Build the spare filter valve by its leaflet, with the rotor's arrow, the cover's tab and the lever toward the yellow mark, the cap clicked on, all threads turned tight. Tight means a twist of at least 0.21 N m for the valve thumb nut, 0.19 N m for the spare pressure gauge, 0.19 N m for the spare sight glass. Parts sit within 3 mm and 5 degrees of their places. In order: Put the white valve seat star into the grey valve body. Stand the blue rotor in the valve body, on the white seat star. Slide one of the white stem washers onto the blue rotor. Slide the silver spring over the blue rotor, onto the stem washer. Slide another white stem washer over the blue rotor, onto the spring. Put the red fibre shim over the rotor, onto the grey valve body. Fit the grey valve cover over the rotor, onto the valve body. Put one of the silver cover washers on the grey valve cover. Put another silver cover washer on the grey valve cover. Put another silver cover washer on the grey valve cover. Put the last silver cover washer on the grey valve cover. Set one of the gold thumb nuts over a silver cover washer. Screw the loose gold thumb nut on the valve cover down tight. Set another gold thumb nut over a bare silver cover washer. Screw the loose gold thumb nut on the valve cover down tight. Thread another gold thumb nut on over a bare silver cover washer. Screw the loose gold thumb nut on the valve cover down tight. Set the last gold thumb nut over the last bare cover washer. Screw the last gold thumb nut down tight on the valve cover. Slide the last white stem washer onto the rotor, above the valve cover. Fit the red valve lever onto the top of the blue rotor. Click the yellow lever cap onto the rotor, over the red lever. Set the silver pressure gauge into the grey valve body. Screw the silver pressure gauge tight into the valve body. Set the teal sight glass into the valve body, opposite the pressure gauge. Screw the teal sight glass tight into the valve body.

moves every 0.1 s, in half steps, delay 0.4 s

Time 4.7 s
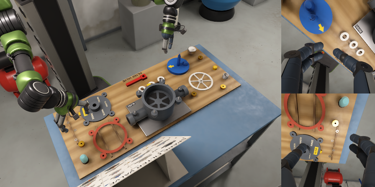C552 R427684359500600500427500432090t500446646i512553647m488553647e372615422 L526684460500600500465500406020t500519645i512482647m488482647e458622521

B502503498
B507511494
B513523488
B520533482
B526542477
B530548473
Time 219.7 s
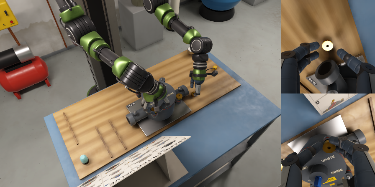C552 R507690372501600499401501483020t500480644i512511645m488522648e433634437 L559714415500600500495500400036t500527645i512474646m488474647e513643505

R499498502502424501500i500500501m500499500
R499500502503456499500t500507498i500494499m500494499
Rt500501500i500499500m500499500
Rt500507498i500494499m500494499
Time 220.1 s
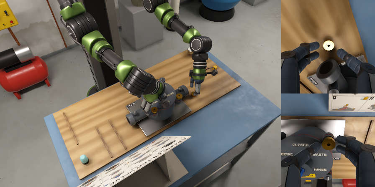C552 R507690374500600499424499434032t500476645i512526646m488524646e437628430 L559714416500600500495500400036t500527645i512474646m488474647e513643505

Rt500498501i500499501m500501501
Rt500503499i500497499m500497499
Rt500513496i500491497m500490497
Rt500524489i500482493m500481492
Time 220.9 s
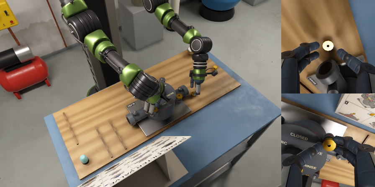C552 R507691374501600500445501417019t500482644i512518645m488518646e442622425 L559714415500600500495500400036t500527645i512474646m488474647e513643504

R498496499500576500500i500483494
R497496501500578500500
R497496503498554499500
R494498504498528499500
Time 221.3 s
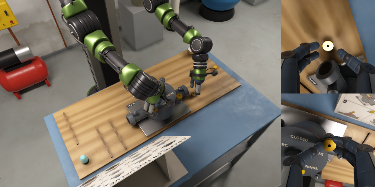C552 R507691374500600500436500423016t500483643i512517645m488517645e441623426 L560714415500600500495500400036t500527645i512474646m488474647e513643504

R494498504i500487494m500479491
hold
hold
R493498506502536501500
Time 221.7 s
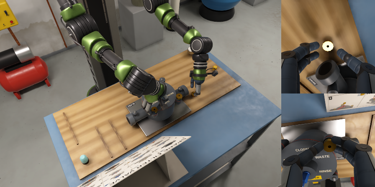C552 R508691373500600500412500453016t500483643i512515645m488518646e437630432 L560714415500600500495500400036t500527645i512474646m488474647e513643504

R494498504502566501500
R493498506500560500500
R494498510501532498500i500492496m500476490
hold
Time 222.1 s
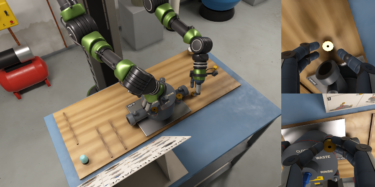C552 R508691373501600499411500455016t500483643i512514645m488518646e436630432 L560714415500600500495500400036t500527645i512474646m488474647e513643504

Ri500495498m500475490
hold
Rt500517493i500496499m500481493
R493496512t500506498i500499499m500493498
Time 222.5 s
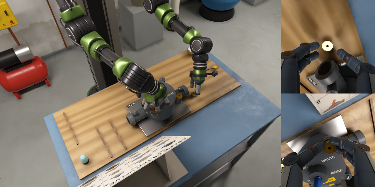C552 R508691372501600499401501484013t500484643i512510643m488520646e433634436 L559714415500600500495500400036t500527645i512474646m488474647e513643504

Rt500499500i500501499m500501500
Rt500498500i500502500m500502500
R495494513t500497500i500504500m500503500
R495480513t500497500i500505500m500504500
R496466511m500503500
R498458506i500501499m500501500
R500462500t500498500i500505501
R500476500t500497501i500507502
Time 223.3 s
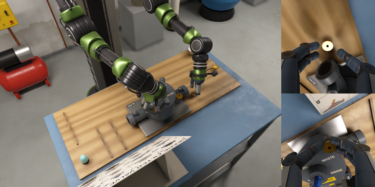C552 R507690372501600499401501485019t500481644i512512644m488522646e433634437 L559714415500600500495500400036t500527645i512474646m488474647e513643505

R498488499t500496501i500507502
R497496501t500497501i500505501m500501500
Rt500498501i500503501
Ri500502501
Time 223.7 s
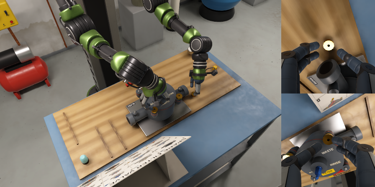C552 R507684374501600500401501485025t500479644i512517644m488525646e433634437 L559714416500600500495500400036t500527645i512474646m488474647e513643504

Rt500499501 L499500502
L499514502500498500500
L498528499
L497536501
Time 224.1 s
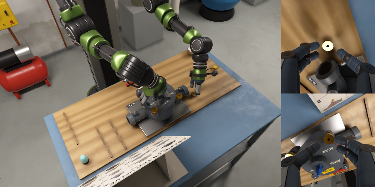C552 R507683373501600500401501485032t500475645i512523646m488525646e433634437 L559714415500600500495500400036t500527645i512474646m488474647e513643504

L497532501t500497500i500504500m500504500
L499522502t500496500i500505500m500505500
L499510502t500496500m500505500
Lt500496500i500505500m500505500
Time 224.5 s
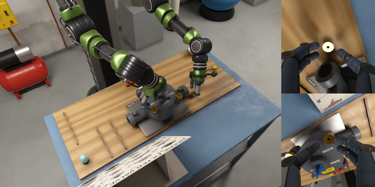C552 R507683373501600500401501485034t500474646i512525647m488525646e433634437 L559716415500600501496501400036t500527645i512474646m488474647e514643504

Lt500496500i500505500m500505500
Lt500496500i500505500m500505500
Lt500496500i500505500m500505500
Lt500501500i500505500m500501500
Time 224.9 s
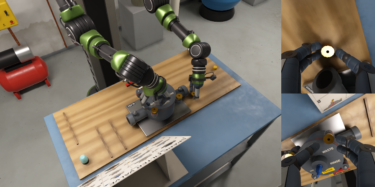C552 R507683373501600500401501485034t500474646i512525647m488525646e433634437 L559721415500600501496501400029t500524645i512478646m488478647e514642503

Lt500499500i500501500m500502499
Lt500495498i500503498m500505498
R492498503t500496500i500504500m500504500 L497494501t500491497i500504498m500507498
R467496506499504502500t500492500i500508500m500508500 L497466501m500506498
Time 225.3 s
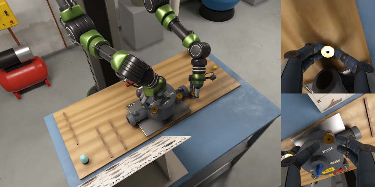C552 R507683373501600500401501485034t500474646i512525647m488525646e433634437 L559721415500600500496500400021t500520645i512483647m488482647e514642503

R436496513499506502500i500508500 L496432500i500505499
R406496519500508500500 L488404502m500506498
R386494521500508500500 L480390503i500505498m500507498
R377494522500510500500 L468388504t500492498i500506498
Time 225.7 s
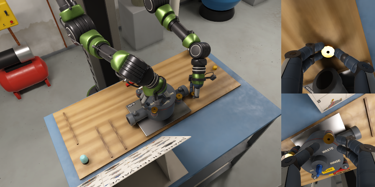C552 R507683373501600500401501485035t500473646i512525647m488526646e433634437 L559721415500600500496500400019t500520645i512484646m488483647e514642503

R374494523500510500500 L455392504t500491497i500507497m500508497
R377496522500510500500 L438406505m500509497
R377496522502510501500 L421420505t500491497
R377496522501510503500 L405438507
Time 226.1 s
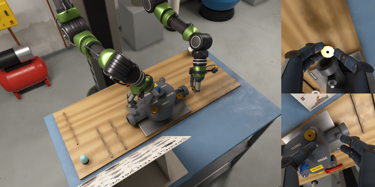C552 R495682375500600500401500489049t500466646i512532647m488533646e424640443 L558709415500600500496500400018t500519645i512484647m488483647e512644506

R379498523501510503500 L396454508499500502500m500508497
R392502522499510502500 L391466508
R412504516499508502500 L391474508
R446504511 L402484508
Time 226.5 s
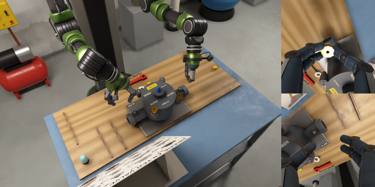C552 R473681379501600499400501495050t500466646i512533647m488533646e412646454 L550690416500600500496500400018t500519645i512484646m488483647e507645509

L422490506
L453496505
hold
R501498503
